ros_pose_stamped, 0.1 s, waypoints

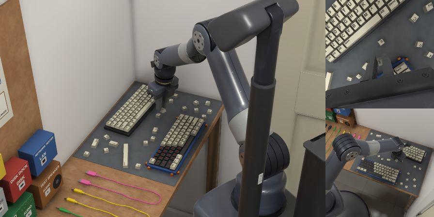R 625 -19 71, 14 2 -99, 17 -99 1, 14. Base. Camera -745 835 1252, 68 -43 -59, -54 -84 -2
pose: {position: {x: 0.6247, y: -0.0189, z: 0.0709}, orientation: {x: -0.994, y: -0.084, z: -0.072, w: 0.003}}
gripper: {position: 0.0140}
base: {forward: 0.0000, left: 0.0000, turn_left: 0.000}

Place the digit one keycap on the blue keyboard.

pose: {position: {x: 0.5797, y: 0.0220, z: 0.0709}, orientation: {x: -0.988, y: -0.140, z: -0.068, w: 0.010}}
gripper: {position: 0.0102}
base: {forward: -0.0001, left: -0.0003, turn_left: 0.000}
